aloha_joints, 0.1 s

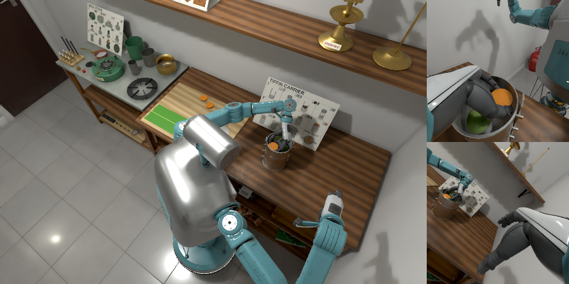R joints 116 87 -50 113 113 -88 7, 381 -360 417, 23 13 -97, 84 48 26, 96, tips 15 -12 123, 21 106 124, 4 106 125. L joints 87 12 -61 49 116 -104 -33, 489 56 173, -65 1 -76, 1 100 0, 30, tips 18 -15 124, 15 -75 125, 6 -45 63. Torso joints 251. Base. Camera -64 -475 1296, 21 52 -83, 90 -44 -5
[1.517, 0.214, -1.065, 0.860, 2.031, -1.819, -0.574, 0.31, 0.018, -0.015, 0.124, 0.015, -0.075, 0.125, 0.006, -0.045, 0.063, 2.028, 1.523, -0.871, 1.973, 1.965, -1.532, 0.119, 1.00, 0.015, -0.012, 0.123, 0.021, 0.106, 0.124, 0.004, 0.106, 0.125, 0.251, 0.000, 0.000, 0.000]

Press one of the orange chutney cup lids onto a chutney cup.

[1.512, 0.214, -1.067, 0.859, 2.028, -1.817, -0.578, 0.17, 0.019, -0.015, 0.124, 0.015, -0.074, 0.125, 0.006, -0.045, 0.062, 2.028, 1.522, -0.871, 1.971, 1.965, -1.533, 0.119, 1.00, 0.015, -0.012, 0.123, 0.021, 0.106, 0.124, 0.004, 0.106, 0.125, 0.251, 0.000, 0.000, 0.000]
